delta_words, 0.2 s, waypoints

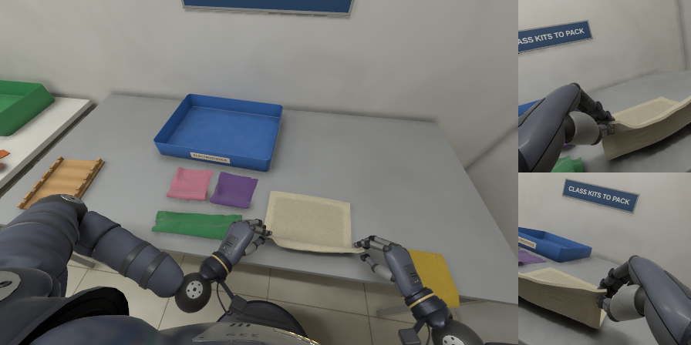R 266 558 177, -43 71 56, 5 -60 80, 0, tips 15 44 122, 21 57 125, 5 52 124, -12 51 122, -27 54 109. L 17 557 218, 62 69 38, -20 61 -77, 0, tips 16 -40 125, 22 -53 126, 4 -50 125, -13 -46 121, -28 -49 109. Base. Head 10 52. Camera 645, 0 79 61, 100 0 0

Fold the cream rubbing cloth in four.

R right 4 up 7 away 13 tipnear 5 ccw 1t502510496i499491497m500500500r500500500l500500500 L right 3 up 7 away 14 tipnear 5 cw 1 tipleft 2 open 1t501479491i498513495m500505498l500499500 B500500500 E500500
